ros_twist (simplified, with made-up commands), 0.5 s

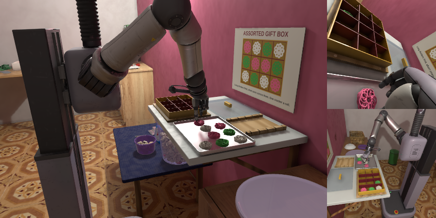R 423 -30 43, 0 0 -100, 62 79 0, 29, tips 12 10 105, 12 68 105, 5 36 62, -8 34 55. Base. Camera 102 -879 382, 20 93 -32, 97 -22 -4

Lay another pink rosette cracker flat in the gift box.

twist: {linear: {x: 0.001, y: 0.000, z: -0.034}, angular: {x: 0.00, y: 0.00, z: 0.00}}
gripper: {position: 0.029}
thumb: {thumb_x: 0.000, thumb_y: 0.000, thumb_z: 0.000}
index: {index_x: 0.000, index_y: 0.000, index_z: 0.000}
middle: {middle_x: 0.000, middle_y: 0.000, middle_z: 0.000}
ring: {ring_x: 0.000, ring_y: 0.000, ring_z: 0.000}
cmd_vel: {linear: {x: 0.000, y: 0.000}, angular: {z: 0.000}}
